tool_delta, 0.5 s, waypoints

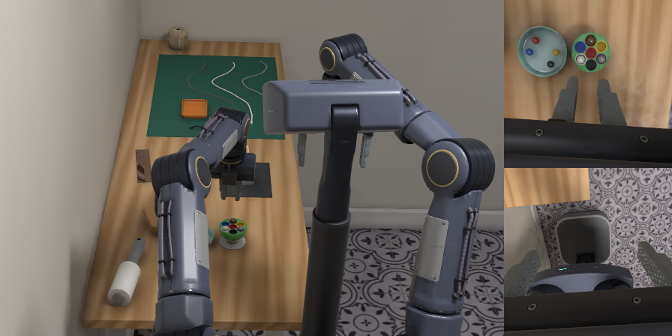R 192 847 1402, 0 100 0, 100 0 3, 110. L -4 1103 1652, 2 97 23, 100 -1 -8, 22. Camera 2130, 2 53 85, 100 -4 0

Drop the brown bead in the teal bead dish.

R500499500500500500500 L528508556500507502500
